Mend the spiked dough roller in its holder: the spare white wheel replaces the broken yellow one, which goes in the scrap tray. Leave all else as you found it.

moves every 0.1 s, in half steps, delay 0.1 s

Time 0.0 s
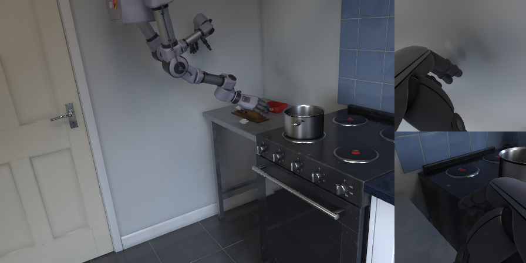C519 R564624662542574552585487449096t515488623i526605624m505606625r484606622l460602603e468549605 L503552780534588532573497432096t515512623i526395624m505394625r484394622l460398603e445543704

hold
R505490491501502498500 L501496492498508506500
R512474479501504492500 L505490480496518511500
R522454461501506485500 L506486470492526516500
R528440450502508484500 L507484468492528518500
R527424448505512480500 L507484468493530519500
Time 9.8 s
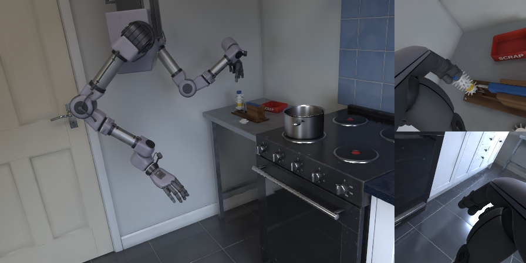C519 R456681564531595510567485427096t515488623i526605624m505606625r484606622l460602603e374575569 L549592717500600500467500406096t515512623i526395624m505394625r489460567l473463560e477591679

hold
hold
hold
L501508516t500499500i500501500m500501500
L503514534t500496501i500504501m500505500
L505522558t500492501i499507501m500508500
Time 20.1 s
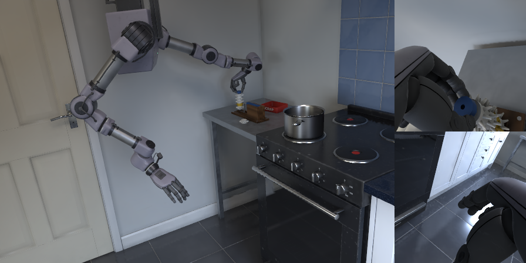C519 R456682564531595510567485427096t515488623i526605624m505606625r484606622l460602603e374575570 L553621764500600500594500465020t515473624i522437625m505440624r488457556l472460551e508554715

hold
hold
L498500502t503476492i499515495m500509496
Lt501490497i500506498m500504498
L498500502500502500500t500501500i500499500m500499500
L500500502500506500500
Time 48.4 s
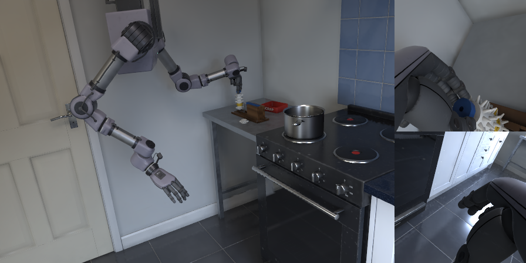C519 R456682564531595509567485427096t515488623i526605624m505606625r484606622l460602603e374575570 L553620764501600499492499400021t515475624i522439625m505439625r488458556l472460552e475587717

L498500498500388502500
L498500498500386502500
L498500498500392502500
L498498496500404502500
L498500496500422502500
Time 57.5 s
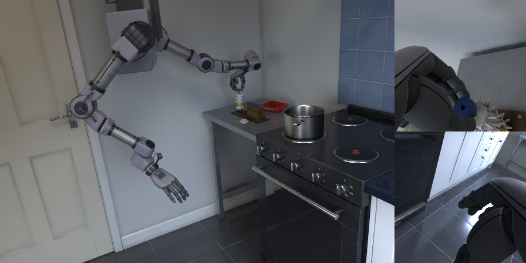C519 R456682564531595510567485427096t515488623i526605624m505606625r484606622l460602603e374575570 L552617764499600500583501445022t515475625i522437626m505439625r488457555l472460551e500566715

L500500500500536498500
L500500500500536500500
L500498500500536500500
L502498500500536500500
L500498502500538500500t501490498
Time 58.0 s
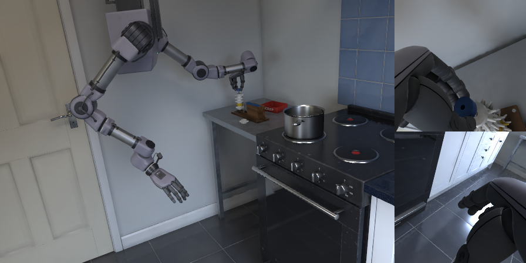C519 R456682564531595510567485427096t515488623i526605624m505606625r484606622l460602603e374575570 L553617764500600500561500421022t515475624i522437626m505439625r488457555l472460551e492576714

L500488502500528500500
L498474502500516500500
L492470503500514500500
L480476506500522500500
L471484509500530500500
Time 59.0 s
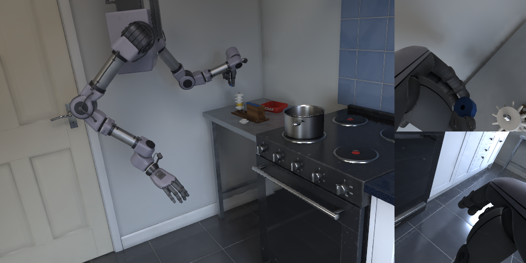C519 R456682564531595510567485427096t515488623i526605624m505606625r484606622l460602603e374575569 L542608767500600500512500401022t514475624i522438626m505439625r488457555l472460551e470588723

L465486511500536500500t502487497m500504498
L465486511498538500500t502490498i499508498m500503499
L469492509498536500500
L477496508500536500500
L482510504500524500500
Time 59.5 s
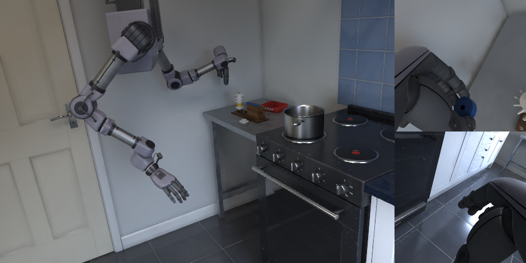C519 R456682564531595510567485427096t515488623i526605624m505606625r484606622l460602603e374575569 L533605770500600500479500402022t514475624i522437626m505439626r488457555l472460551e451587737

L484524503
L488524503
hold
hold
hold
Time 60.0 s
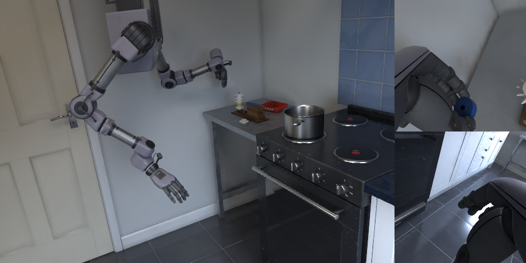C519 R456682564531595510567485427096t515488623i526605624m505606625r484606622l460602603e374575570 L531609770500600500475500403022t514475625i522437626m505439626r488457555l472460551e446587739

hold
R500506500 L500506500
R500516500e500516500 L500516500e498516500
R500528500e498530498 L500528500e498530502
R500540500e498542500 L500540498e498542502
R500548500e502546502 L500548500e498544498
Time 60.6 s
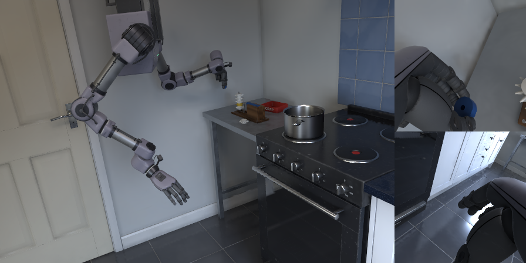C519 R456686564531595510567485427096t515488623i526605624m505606625r484606622l460602603e374580570 L531614770500600500475500403022t514475625i522437626m505439626r488457555l472460551e446592739

R500554500e504550504 L500554500e498546496
R500548500e502546502 L500548500e498544498
R500542500e500542500 L500542500e498542500
R500542500e500542500 L500542500e498542500
R500542500e500542502 L500542500e498542500
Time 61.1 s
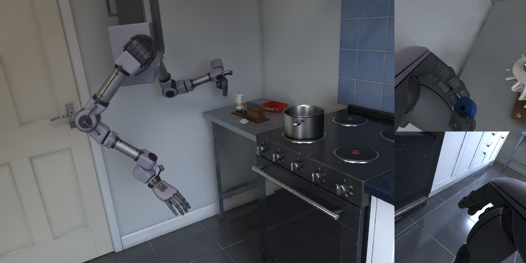C519 R456699564531595510567485427096t515488623i526605624m505606625r484606622l460602603e375593570 L531626770500600500475500403022t514475625i522437626m505439626r488457555l472460551e446604739

R500542500e500542500 L500540500e500542502
R500544500e500544500 L500544500e500544500
R500544500e500544500 L500544500e500544502
R500542500e500542500 L500544500e498542500
R500540500e498540500 L500540500e500540502
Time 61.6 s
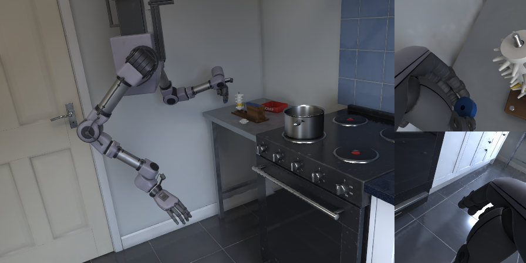C519 R456710564531595510567485427096t515488623i526605624m505606625r484606622l460602603e375604570 L531638770500600500475500403022t514475625i522437626m505439626r488457555l472460551e446615739

R500540500e498540500 L500538500e500540502
R500540500e498540500 L500538500e500540502
R500538500e498540498 L500538500e500540502
R500528500e493534495 L500528500e503538506
R500518500e494522497 L500518500e503526506
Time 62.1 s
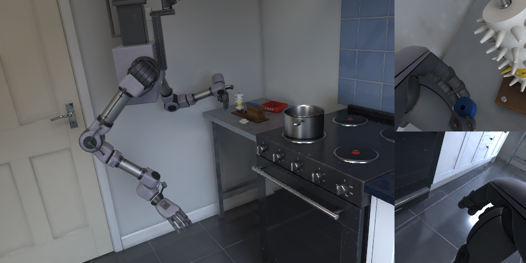C519 R456720564531595509567485427096t515488623i526605624m505606625r484606622l460602603e374614570 L531648770500600500475500403022t514475625i522437626m505439626r488457555l472460551e446625739

hold
R500500500
hold
hold
hold
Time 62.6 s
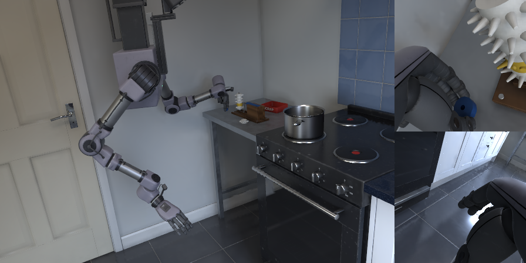C519 R456722564531595510567485427096t515488623i526605624m505606625r484606622l460602603e374615569 L531649770500600500475500403022t514475625i522437626m505439626r488457555l472460551e446627739

L500514500500502500500
L502524500t503490498i499508497
L500526500
L500518500
L500510500
hold
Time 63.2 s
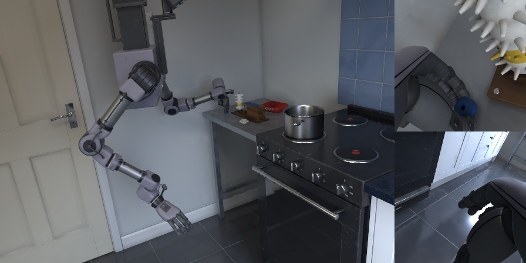C519 R456722564531595510567485427096t515488623i526605624m505606625r484606622l460602603e374615569 L531654770500600500474500403022t516475625i522437626m505439625r488457555l472460551e445628738

hold
Lt500490498m500502499
Lt500492498i500506498m500501499
Lt500497500i500502500m500501500
Lt501500500i500499500m500500501
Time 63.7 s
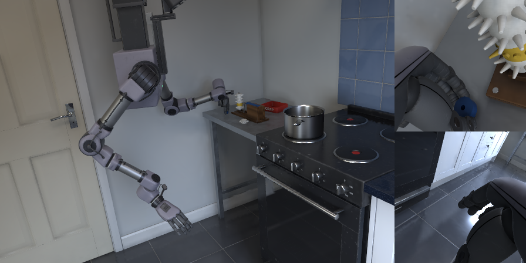C519 R456722564531595510567485427096t515488623i526605624m505606625r484606622l460602603e374615569 L531654770500600500474500403022t515475625i522437625m505439625r488457555l472460551e445628737

Lt501501500m500499500
Li500499500
Lt500501500i500499500m500499500
L500498500t500503500i500497500m500497500
L502482500t500505500i501492500m500492500r500501503l500501502
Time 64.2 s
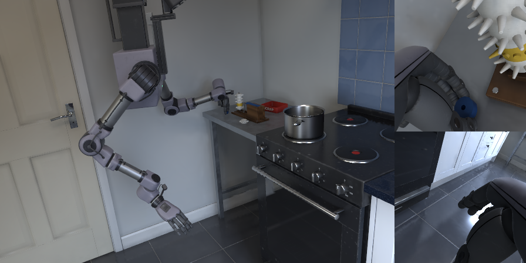C519 R456722564531595510567485427096t515488623i526605624m505606625r484606622l460602603e374615569 L531654770500600500474500403026t516477625i522435626m505437626r488457555l472460551e445628738

L504464498498498498500t500507500i501490500m500488500r500503506l501502505
L506458495495492488500t500509500i501489500m500487500r500503507l501503506
L505462493494484476500i501491500m500490500r500501506l500502505
L507468489491478469500r500500504l500500504
L511470485489474463500t499500500r500500503
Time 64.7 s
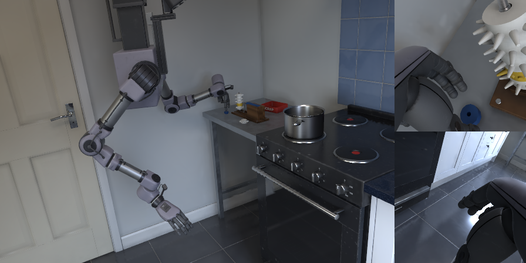C519 R456722564531595510567485427096t515488623i526605624m505606625r484606622l460602603e374615569 L533646769511599497482499402052t516488625i523421626m505421626r489460564l473463557e444625742

R500500500 L513472485489474463500
L511476487489478469500
L505486491492486481500
hold
hold
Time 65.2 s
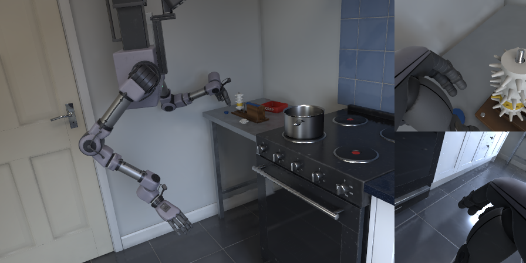C519 R456722564531595510567485427096t515488623i526605624m505606625r484606622l460602603e374615570 L536640766537593493499493400053t515487625i524419626m505420626r489460566l473462559e440623745

hold
Li500499500m500501499
Lt500506501i500493501m500511495
Lt500515501i501484501m500527480
Lt501521499i502480499m500532463
Lt501518497i502485498m500521459
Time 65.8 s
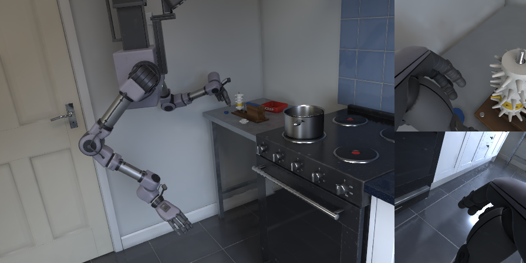C519 R456722564531595510567485427096t515488623i526605624m505606625r484606622l460602603e374615570 L536640766537593493499493400060t514498626i525406627m505442611r489460566l473462559e440623745

Lm500509472
hold
Lm500501496
Lm500500498
L504490498501496494500t500497501i500503500
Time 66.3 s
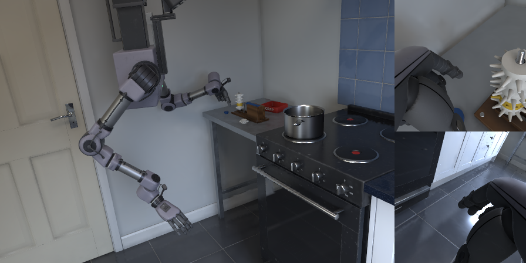C519 R456722564531595510567485427096t515488623i526605624m505606625r484606622l460602603e374615570 L536640766537593493499493400071t515512623i526397625m505457575r489460566l473462559e440623745

L507474493500486482500t500493501i500506500
L513458491499478472500t499491501i499508500
L515448489501474468500t499490500i499507499
L517444486501472464500t500490500i499508499
L519446486500470462500t500490500i499509500
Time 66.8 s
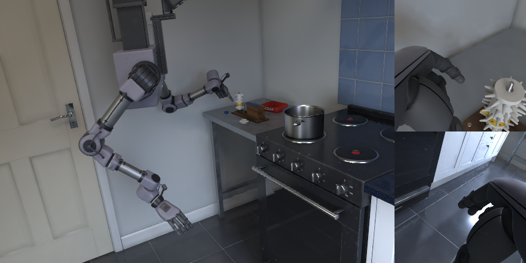C519 R456722564531595510567485427096t515488623i526605624m505606625r484606622l460602603e374615570 L540628764558582503515492401051t515499624i524410626m505457574r489460566l473462559e443627740

L521456488501474466500t500489500i499510500
L523472492500480474500t500489500i499505500
L528490497501486484500t500496500i499505500
L532504503t500497500i500504500
L528510503
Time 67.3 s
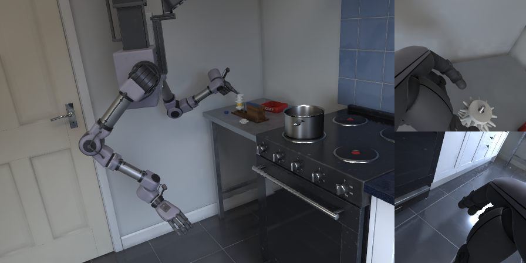C519 R456722564531595509567485427096t515488623i526605624m505606625r484606622l460602603e374615570 L547622763572568513529488405034t515487624i523421626m505457574r489460566l473462559e452632729

Lt500498500
L502502500t500498500i499505500
Lt500501500i500501500
Lt500499500i500499500
L502504502t500497500i500503500
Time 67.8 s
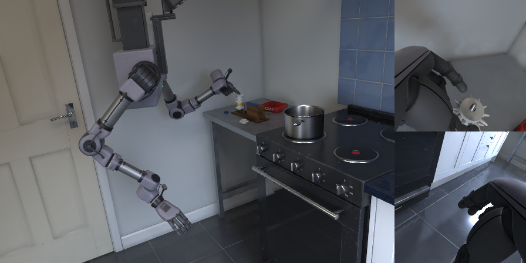C519 R456722564531595510567485427096t515488623i526605624m505606625r484606622l460602603e374615570 L549623763572568513529488405031t515486624i523423626m505457574r489460566l473462559e453632728

L506508503500502500500t500495500i499505500
L510512503500504500500t500495500i500505500
L512514503500504500500t500496500i500505500
L508512501t500496500i500505500
L504506502500502498500t500496500i500505500
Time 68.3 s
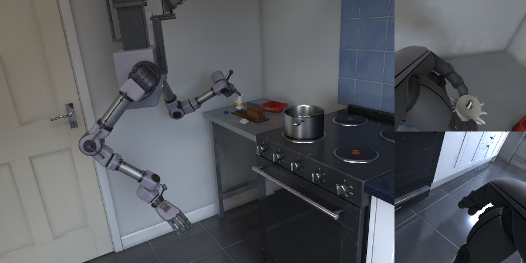C519 R456722564531595510567485427096t515488623i526605624m505606625r484606622l460602603e374615570 L551626763572568512527488404021t515479624i522431626m505457574r489460566l473462559e453632728

Lt500496500i500506500
Lt500495500i500506500
Lt500499500i499507500
Li499508499
Lt500494499i499507498
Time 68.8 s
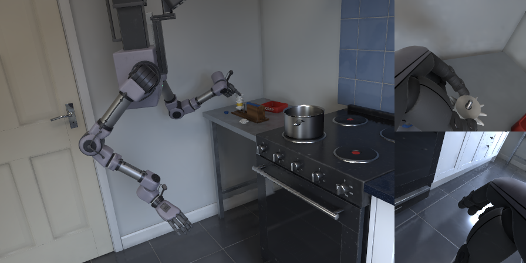C519 R456722565531595510567485427096t515488623i526605624m505606625r484606622l460602603e374615570 L551626764573568512526488404018t515479625i522435627m505457574r489460566l473462559e452632728

Lt501488497i499510496m500500498r500500498l500500498
L502496498t501483496i499514495m500500497r500500497
L502484498m500500497r500500497l500500498
L500466500t502487498i499513496m500500497r500500497l500500498
L500448500t503492499i499509498m500500497r500500497l500500498
L500442500t503493499i499508498m500500497r500500497l500500498
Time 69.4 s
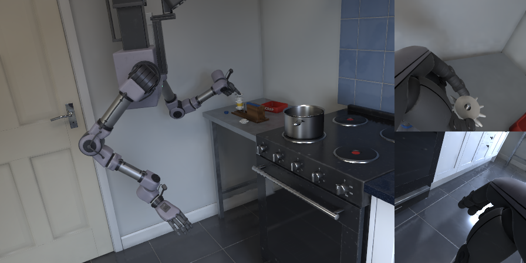C519 R456722564531595510567485427096t515488623i526605624m505606625r484606622l460602603e374615570 L551621763572568511526488404016t513476624i522435626m505456570r489460562l473462556e455630730

L498448498m500500497r500499498l500500498
L487464495m500500497l500499498
L477486490m500499498r500499499
L462512483500502502500
L449534475
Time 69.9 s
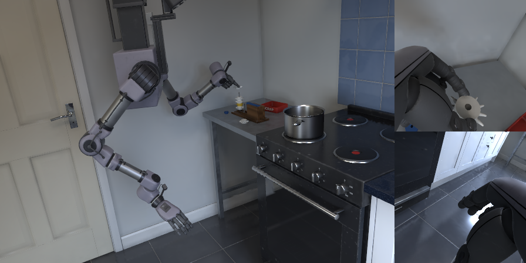C519 R456722564531595510567485427096t515488623i526605624m505606625r484606622l460602603e374615570 L548612762572568511526488404017t515477625i522435626m505456566r488459559l473461553e455629732

L441554473500504500500
L443572473
L452588478500506500500
L466598483
L475602488498504500500
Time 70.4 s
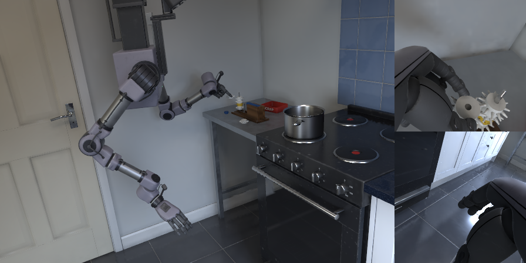C519 R456722564531595510567485427096t515488623i526605624m505606625r484606622l460602603e374615570 L534629756573568509523488403017t515477625i522435626m505455566r488459559l473461553e432634728

L481592492498504500500
L487578495500504500500
L494564497
L498548498
L500530498
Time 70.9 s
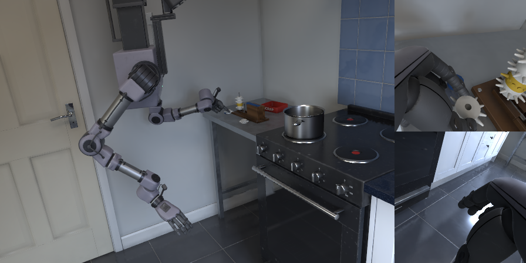C519 R456722564531595510567485427096t515488623i526605624m505606625r484606622l460602603e374615570 L531651754573568507521488403017t515477625i522435626m505455566r488459559l473461553e422636721

L500516500
hold
L500502500
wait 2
Lt501496499i500504499
L500502500500498500500t499500500i500501500
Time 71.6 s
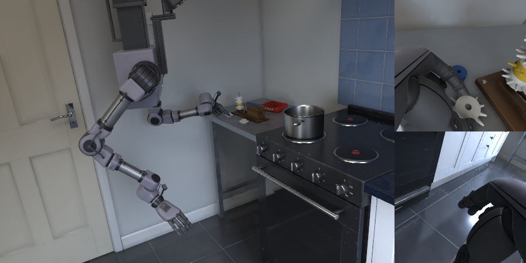C519 R456722564531595510567485427096t515488623i526605624m505606625r484606622l460602603e374615570 L531654754573568507520488403017t515477625i522435626m505455566r488459559l473461553e422636720

Lt500501500i500499500
L500500500500500500500
Lt500501500i500499500
L500498500t500501500i500498500
L500482500t500505500i500494500
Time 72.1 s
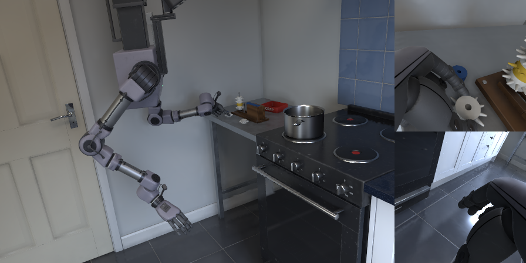C519 R456722564531595510567485427096t515488623i526605624m505606625r484606622l460602603e374615570 L531653754573568507521488403020t515479625i522433626m505455566r488459559l473461553e422636720

L504464502t500507500i501488499m500501504r500501504l500501503
L511450507t500508500i501489499m500500506r500501505l500501504
L519444512500496502500t500504500i500494500m500500506r500501505l500501504
L530436519500494502500t500501500m500500504r500500503l500501503
L538426523498492504500t500498500m500501503r500500502
